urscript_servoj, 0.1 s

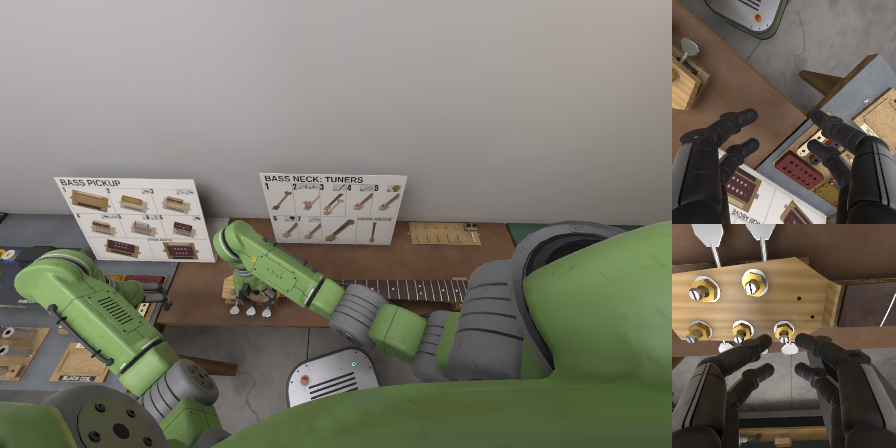R joints -44 -1 51 51 140 135 -75, 360 136 80, -20 6 -98, -32 -95 0, 23, tips 18 -20 147, 18 20 146, -18 19 146, -18 -19 146. L joints 35 -23 67 69 119 149 17, 386 412 134, 0 0 -100, -39 92 0, 55, tips 19 36 147, 18 -36 147, -18 -36 147, -18 35 147. Torso joints 845. Base. Head -16 57. Camera 100 -17 798, 52 -15 -84, -28 -96 0
servoj([-0.7693, -0.0185, 0.8956, 0.8889, 2.4473, 2.3644, -1.3152]) # right
rq_move(208) # right
set_thumb([0.018, -0.020, 0.147]) # right
set_index([0.018, 0.020, 0.146]) # right
set_middle([-0.018, 0.019, 0.146]) # right
set_ring([-0.018, -0.019, 0.146]) # right
servoj([0.6129, -0.4024, 1.1696, 1.2062, 2.0788, 2.6023, 0.2946]) # left
rq_move(143) # left
set_thumb([0.019, 0.036, 0.147]) # left
set_index([0.018, -0.036, 0.147]) # left
set_middle([-0.018, -0.036, 0.147]) # left
set_ring([-0.018, 0.035, 0.147]) # left
set_torso([0.845])
set_base([0.000, 0.000, 0.0000])
set_head([-0.2794, 0.9951])

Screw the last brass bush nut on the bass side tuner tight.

servoj([-0.7970, 0.0078, 0.9855, 0.7139, 2.3543, 2.3990, -1.8378]) # right
rq_move(207) # right
set_index([0.018, 0.019, 0.146]) # right
set_ring([-0.018, -0.019, 0.147]) # right
set_index([0.018, -0.035, 0.146]) # left
set_base([0.000, 0.000, -0.0002])
